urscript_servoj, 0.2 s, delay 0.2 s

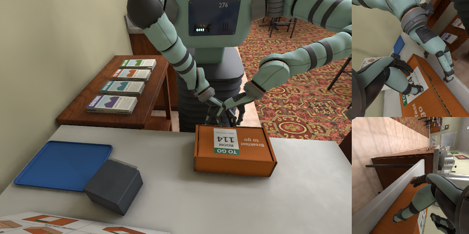R joints 107 18 -132 119 9 -59 98, 378 27 828, 59 -2 -81, -3 100 -5, 81, tips 13 -10 103, 18 89 104, 4 90 105. L joints 76 55 -84 115 81 -40 1, 429 52 894, 21 -1 -98, -5 100 -2, 41, tips 16 -12 105, 18 -66 105, 4 -66 105. Torso joints 260. Base. Camera 894 -72 1324, -75 -9 -66, -7 100 -6
servoj([1.8700, 0.3182, -2.3064, 2.0730, 0.1533, -1.0270, 1.7066]) # right
rq_move(0) # right
set_thumb([0.013, -0.010, 0.103]) # right
set_index([0.018, 0.089, 0.104]) # right
set_middle([0.004, 0.090, 0.105]) # right
servoj([1.3284, 0.9684, -1.4684, 2.0106, 1.4144, -0.6985, 0.0097]) # left
rq_move(125) # left
set_thumb([0.016, -0.012, 0.105]) # left
set_index([0.018, -0.066, 0.105]) # left
set_middle([0.004, -0.066, 0.105]) # left
set_torso([0.260])
set_base([0.000, 0.000, 0.0000])

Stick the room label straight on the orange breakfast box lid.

servoj([1.8633, 0.7023, -2.3119, 2.3529, 0.0584, -0.9949, 1.4993]) # right
set_thumb([0.013, -0.011, 0.103]) # right
servoj([1.3314, 1.2489, -1.4518, 2.0948, 1.7342, -0.6597, -0.3467]) # left
rq_move(32) # left
set_thumb([0.013, 0.003, 0.104]) # left
set_index([0.018, -0.081, 0.105]) # left
set_middle([0.004, -0.080, 0.105]) # left
